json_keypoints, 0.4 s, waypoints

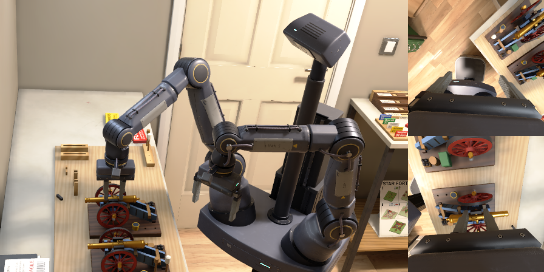R 401 -392 133, 0 0 -100, 71 -71 0, 35. L 372 -65 251, 0 0 -100, 0 -100 0, 110. Base. Camera 1512 482 1208, -76 -41 -50, -54 83 14
{"right": {"points": [400.8, -392.1, 252.6, 381.3, -373.0, 132.6, 419.8, -411.7, 132.6]}, "left": {"points": [371.8, -65.1, 371.4, 371.6, -129.8, 251.3, 371.6, 0.2, 251.5]}, "base": [0.0, 0.0, 0.000]}

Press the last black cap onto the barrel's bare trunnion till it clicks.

{"right": {"points": [400.5, -428.4, 272.6, 383.8, -402.4, 152.7, 416.4, -454.3, 152.6]}, "left": {"points": [372.2, -65.2, 371.4, 372.0, -130.1, 251.4, 372.0, -0.1, 251.5]}, "base": [0.0, -0.1, 0.001]}
